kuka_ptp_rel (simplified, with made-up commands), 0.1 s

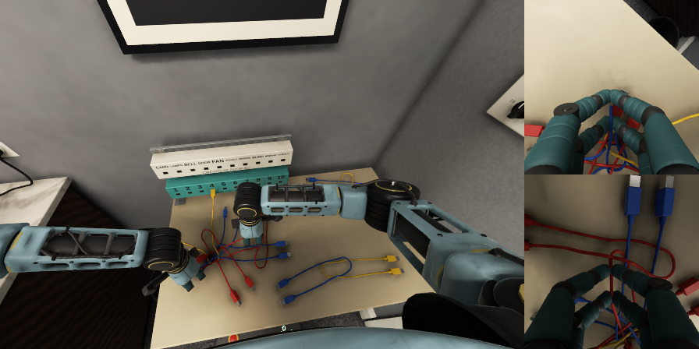R joints 55 22 -87 98 56 -84 -102, 381 -23 827, 0 0 -100, -100 2 0, 0, tips 19 -8 131, 19 7 131, -19 5 131, -19 -5 131. L joints 82 48 -126 126 58 -62 -56, 299 166 819, 0 0 -100, 82 57 0, 0, tips 19 3 132, 19 -6 132, -19 -5 132, -19 4 132. Torso joints 755. Base. Camera 130 -12 1450, 62 -11 -77, -17 -99 0

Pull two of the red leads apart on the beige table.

R: PTP_REL {A1 -0.11, A2 3.72, A3 0.21, A4 2.76, A5 0.23, A6 0.43, A7 -0.88}
R: GRIP(0.2)
L: PTP_REL {A1 0.63, A2 0.91, A3 -0.24, A4 -0.19, A5 0.93, A6 0.30, A7 -3.93}
